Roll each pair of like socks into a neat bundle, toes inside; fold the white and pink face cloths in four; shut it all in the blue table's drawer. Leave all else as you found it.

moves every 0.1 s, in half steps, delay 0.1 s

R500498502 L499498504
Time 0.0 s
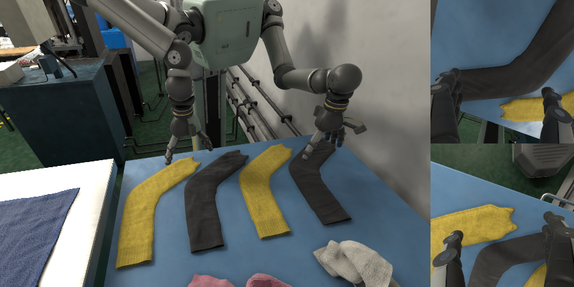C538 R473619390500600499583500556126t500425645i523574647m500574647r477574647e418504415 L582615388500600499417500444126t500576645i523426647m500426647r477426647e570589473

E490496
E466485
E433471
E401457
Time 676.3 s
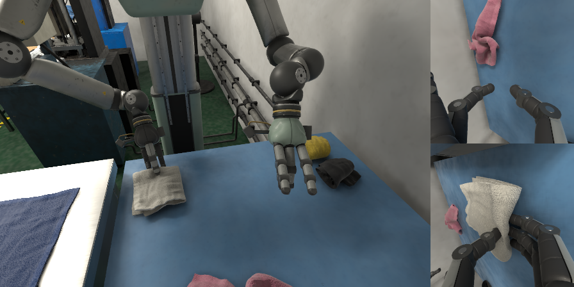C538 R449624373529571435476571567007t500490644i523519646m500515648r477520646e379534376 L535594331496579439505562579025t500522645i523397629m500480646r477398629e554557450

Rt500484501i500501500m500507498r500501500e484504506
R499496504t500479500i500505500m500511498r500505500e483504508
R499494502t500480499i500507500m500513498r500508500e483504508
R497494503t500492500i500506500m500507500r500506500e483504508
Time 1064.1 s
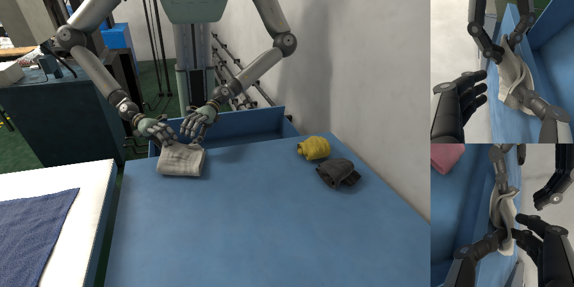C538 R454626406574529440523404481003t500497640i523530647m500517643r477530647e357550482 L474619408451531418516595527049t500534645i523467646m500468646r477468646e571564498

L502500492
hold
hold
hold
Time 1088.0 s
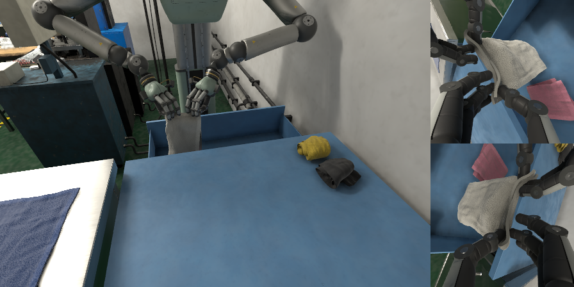C538 R451614436549573453553432449003t500497641i523530647m500517642r477530647e345530482 L477613441459573445543568559000t500501641i523476646m500484650r477476646e586547493

R505508483501500502500 L507508483502502499500
R504506485 L507508483
R505508483501502502500 L507508483502500499500
R505510483 L505510483
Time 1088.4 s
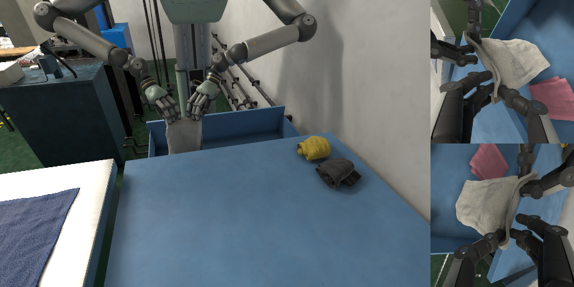C538 R452616432548574453553433448003t500497641i523530647m500517642r477530647e347531480 L478615437460574447544567560000t500501641i523476646m500484650r477476646e585547492

R502510484 L505510483501500498500
R504510485502500501500 L504510485
R504510485501500502500 L504510485501500498500
R504510485 L505510483502500499500
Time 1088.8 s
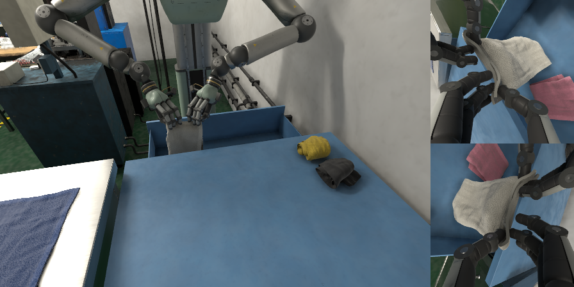C538 R453619428547575454554434448003t500497641i523530647m500517642r477530647e349533478 L479618433461575447545566560000t500501641i523476646m500484650r477476646e583547490

R504510485501500502500 L507510483
R504510485 L506510485
R504510485 L506512485501500498500e492494490
R504512485502500501500 L504510485
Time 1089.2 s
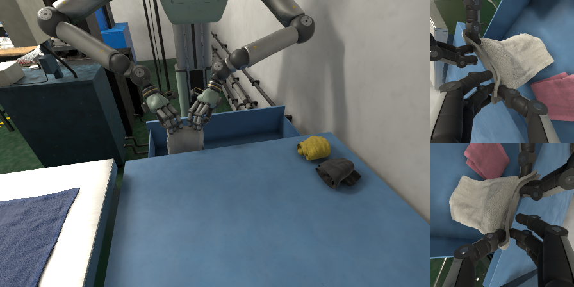C538 R454621424546576455554435447003t500497641i523530647m500517642r477530647e351535476 L480621429461576448546565561000t500501641i523476646m500484650r477476646e582547489

R504510485 L504508485502500499500
L504506493
R501500498499500502500
hold
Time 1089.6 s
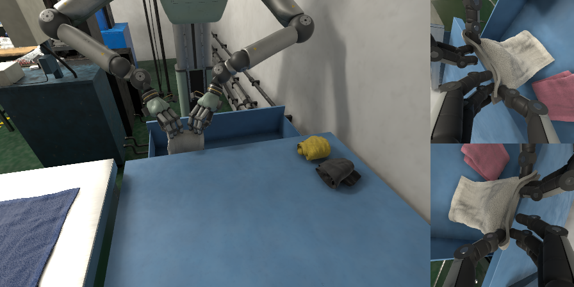C538 R454623421546577455555436446003t500497641i523530647m500517642r477530647e353536474 L480622427461577449546564561000t500501641i523476646m500484650r477476646e581547488

L501498502
hold
hold
hold
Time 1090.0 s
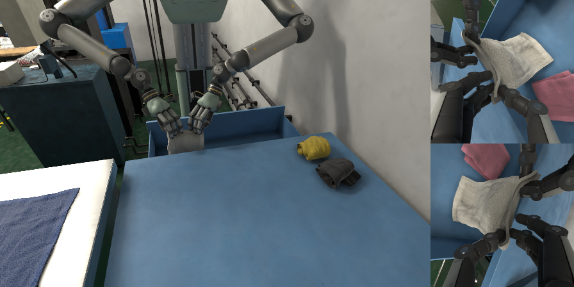C538 R454623421546577455555436447003t500497641i523530647m500517642r477530647e353536474 L480622427461577449546564561000t500501641i523476646m500484650r477476646e581547488

hold
hold
hold
hold
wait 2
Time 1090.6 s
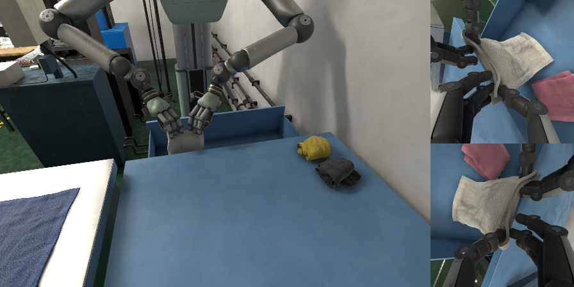C538 R454623421546577455555436447003t500497641i523530647m500517642r477530647e353536474 L480622427461577449546564561000t500501641i523476646m500484650r477476646e581547488

R501508498e507500491 L502508499
R502520494 L504520495
R502524492502500501500 L504526493501500498500
R502526494501500502500 L504524493
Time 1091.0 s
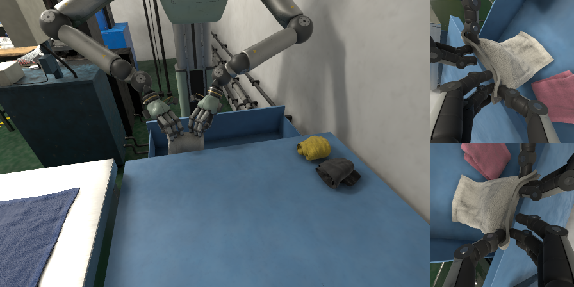C538 R455627420546577456555436446003t500497641i523530647m500517642r477530647e354537473 L481626425462577449546564562000t500501641i523476646m500484650r477476646e579548488

R502524494 L504524495
R501524498 L503524497502500499500
R500524500501500502500 L502524501
R502524501 L501524502
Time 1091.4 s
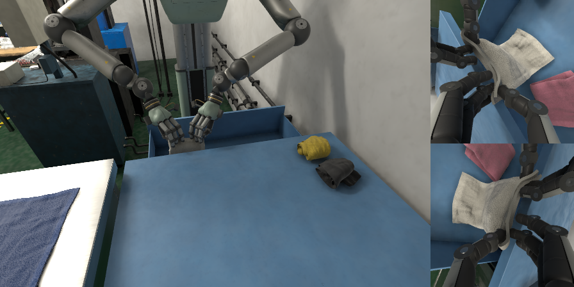C538 R455633419545578456556437446003t500497641i523530647m500517642r477530647e357540472 L481632424462578450547563562000t500501641i523476646m500484650r477476646e577550488

R500526500 L501526502
R499526502 L502526501
R499526504502500501500 L501526502502500499500e489504495
R501522504 L503524505e489504493
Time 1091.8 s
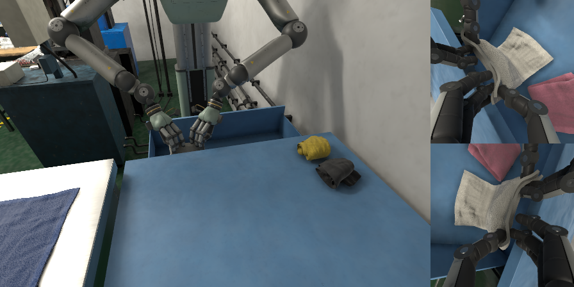C538 R455639419545578457556438445003t500497641i523530647m500517642r477530647e359543472 L481638424463579451547562563000t500501641i523476646m500484650r477476646e575552488

R499512502 L501512502
R499504502 L501504502
hold
hold
hold
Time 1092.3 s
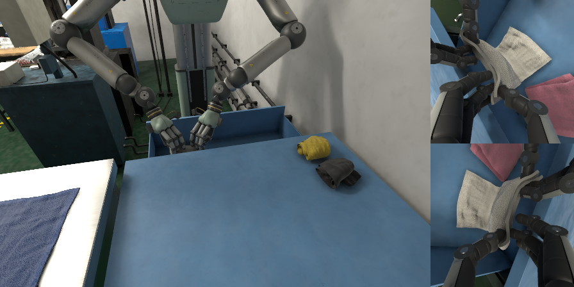C538 R455641419545579457556438445003t500497641i523530647m500517642r477530647e360544472 L481640424463579451547561563000t500501641i523476646m500484650r477476646e574552488

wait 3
R499510502501504502500 L499512504500502500500
R497522503501508502500 L496524505501506498500
R497528503501510502500 L496528505501506498500
R495528503501510502500 L497526503500506500500
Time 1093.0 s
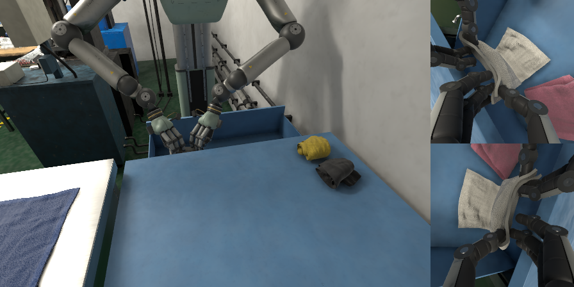C538 R454644419542580456555439443003t500497641i523530647m500517642r477530647e361547472 L480643424462579452550561562000t500501641i523476646m500484650r477476646e572554488

R495528503501510502500e516512496 L496528505502506501500
R495528505501508502500 L496528505502506499500
R495528505501508502500 L495528509501506498500
R493528509503508503500 L494528513501506498500
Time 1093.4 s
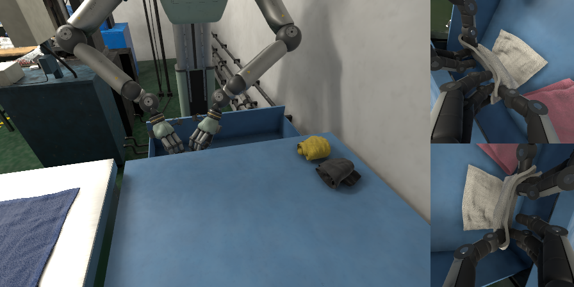C538 R453650419538581455552441438003t500497641i523530647m500517642r477530647e364549472 L479650425461580455553560560000t500501641i523476646m500484650r477476646e569556488

R495524509504508501500 L494526513500506500500
R493524509502508501500 L495524511500506500500
R493526509501506502500 L495526511501506498500
R493526509501506502500 L494526513502506499500e483506495
